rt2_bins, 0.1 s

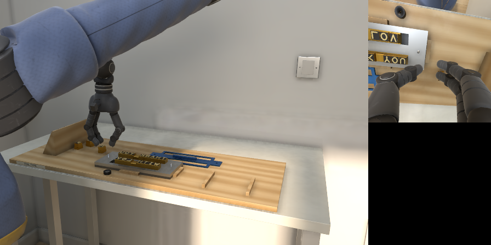R 645 24 83, 1 5 -100, -16 99 4, 32, tips 0 -28 176, 15 26 178, -15 27 178. Base. Camera -232 -723 447, 87 42 -26, 44 -90 1

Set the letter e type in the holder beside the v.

0 134 138 128 128 128 161 202 128 128 128 128 128 128 128 128 128 128 128 128
